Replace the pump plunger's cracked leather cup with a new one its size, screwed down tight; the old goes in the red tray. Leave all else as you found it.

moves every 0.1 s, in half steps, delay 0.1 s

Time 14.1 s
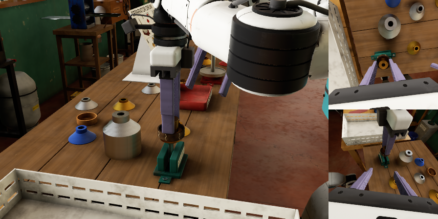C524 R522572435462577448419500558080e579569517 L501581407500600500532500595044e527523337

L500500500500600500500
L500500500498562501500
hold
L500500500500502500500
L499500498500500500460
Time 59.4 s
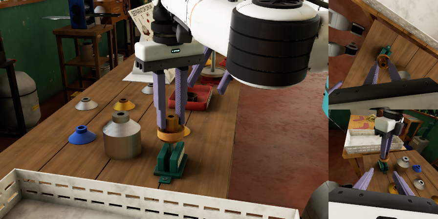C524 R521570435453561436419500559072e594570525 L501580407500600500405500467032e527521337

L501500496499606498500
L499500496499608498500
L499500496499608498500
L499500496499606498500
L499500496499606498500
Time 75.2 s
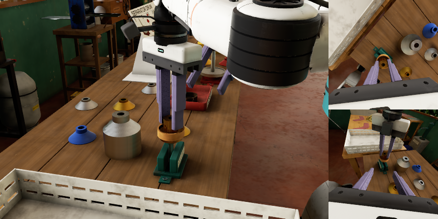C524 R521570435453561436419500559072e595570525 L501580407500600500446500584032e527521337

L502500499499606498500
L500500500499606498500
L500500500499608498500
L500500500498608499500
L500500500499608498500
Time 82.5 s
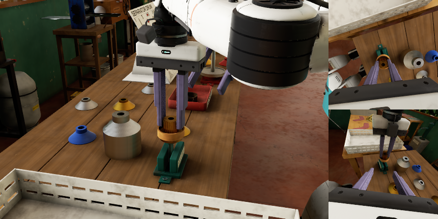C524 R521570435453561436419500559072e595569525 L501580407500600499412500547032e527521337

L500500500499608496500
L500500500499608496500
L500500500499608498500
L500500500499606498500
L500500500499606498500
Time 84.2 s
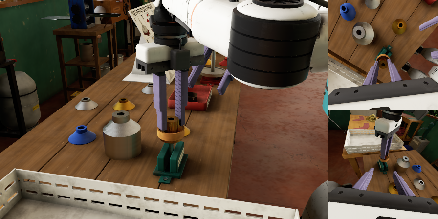C524 R521570435453561436419500559072e595569525 L501580407500600500587500550043e527521337

hold
L500500500500492500500
L500500500500456500500
L500500500500418500500
L500500500500400500500
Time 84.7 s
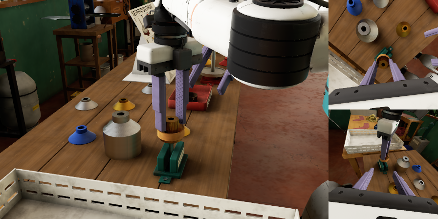C524 R521570435453561436419500559072e595569525 L501580407500600500573500569044e527521337

L500500500498398501500
L500500500498398501500
L500500500500398500500
L502500499500398500500
L502500499500398500500
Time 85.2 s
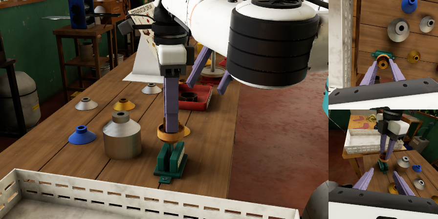C524 R521570435453561436419500559072e595569525 L501580407500600499484501599044e527521338

L500500500500398500500
L500500500500396500500
L500500500500396500500
L500500500500398500500
L500500500500398500500
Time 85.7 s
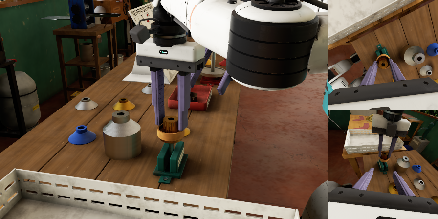C524 R521570435453561436419500559072e595569525 L501580407501600499409501541044e527522338

L500500500498398501500
L500500500498398501500
L500500500501404502500
L500500500501442502500
L500500500500480500500
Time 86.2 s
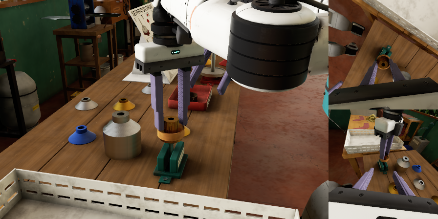C524 R521570435453561436419500559072e595569525 L501580407501600500412501453044e527522337

hold
L500500500500500500460
L500500500500502500460
L500500500500502500460
hold
hold
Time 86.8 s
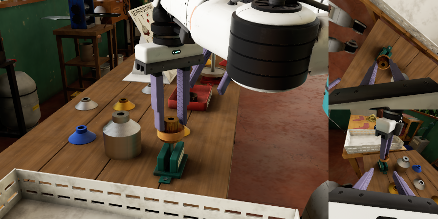C524 R521570435453561436419500559072e595569525 L501580407501600500414501450044e527522337

L500500500500500500469
L500500500500506500500
L500500500500544500500
L500500500500586500500
L500500500500604500500
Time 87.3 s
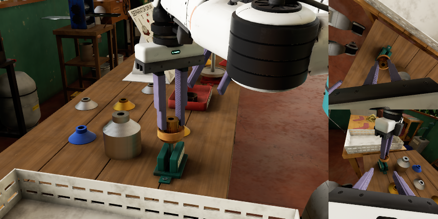C524 R521570435453561436419500559072e595569525 L501580407501600500407501463032e527522337

L500500500500606500500
L500500500501606498500
L500500500501608498500
L500500500501608498500
L500500500499606498500
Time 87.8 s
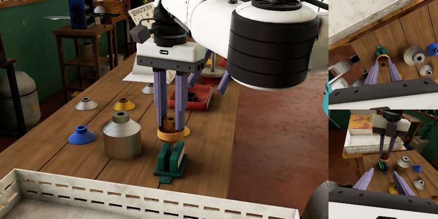C524 R521570435453561436419500559072e595569525 L501580407500600499419501559032e527522338

L500500500499606498500
L500500500499606498500
L502500499499600498500
L502500499499594498500
L502500499499588498500
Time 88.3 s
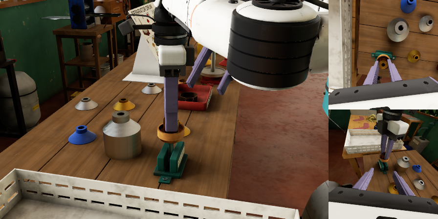C524 R521570435453561436419500559072e595569525 L501580407500600500504500600033e527522337

L500500500498578499500
L500500500498568501500
L500500500500558500500
L500500500500536500500
hold
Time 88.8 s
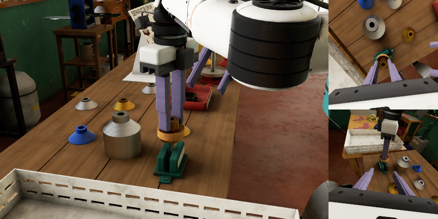C524 R521570435453561436419500559072e595569525 L501580407500600500566500575033e527521337

hold
L500500500500502500517
hold
hold
hold
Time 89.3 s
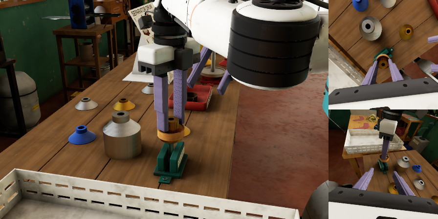C524 R521570435453561436419500559072e595569525 L501580407500600500570500571048e527521337

L500498500
L500484500
L502468499501500502504
L506456492507500504500
L509448483515500508507
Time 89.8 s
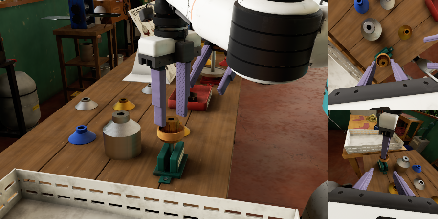C524 R521570435453561436419500559072e595569525 L501576407499600500571500571054e527520337

L515450473522500512500
L519458467526500515506
L520464464528500517500
L520462464530500516506
L521460466529500514500
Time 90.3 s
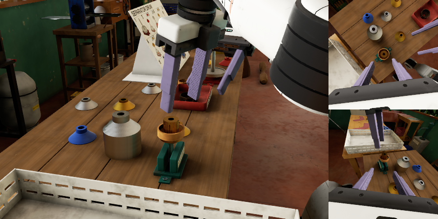C524 R521570435453561436419500559072e595569525 L506563398485596524571494570073e534519315

L521462466527500515505
L518464469526500515500
L517468472522500512500
L513476479517500507500
L509484487510500505500
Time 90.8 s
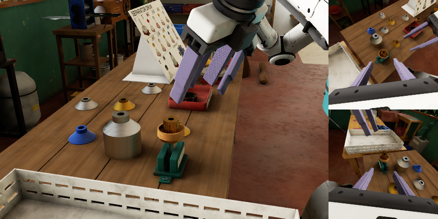C524 R521570435453561436419500559072e595569525 L511553390472584546572487568078e550522293

L502492493505502503500
L501498498502502501503
L500500500500500500500
hold
hold
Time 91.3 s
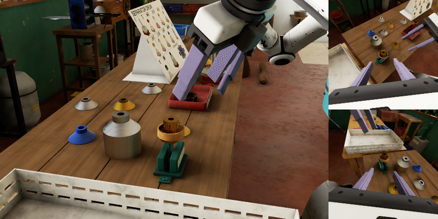C524 R521570435453561436419500559072e595569525 L512552388471582549573486567078e554523289

hold
hold
hold
hold
hold
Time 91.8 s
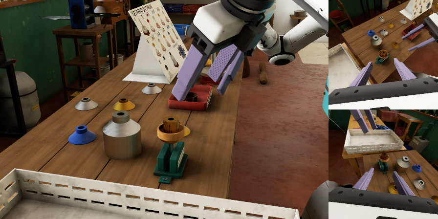C524 R521570435453561436419500559072e595569525 L512552388471582549573486567081e554523289

hold
hold
hold
hold
hold
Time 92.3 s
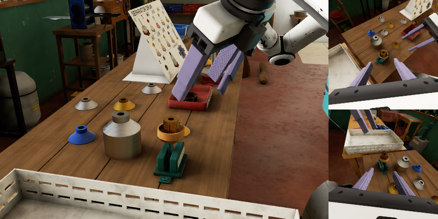C524 R521570435453561436419500559072e595569525 L512552388471582549573486567081e554523289

done
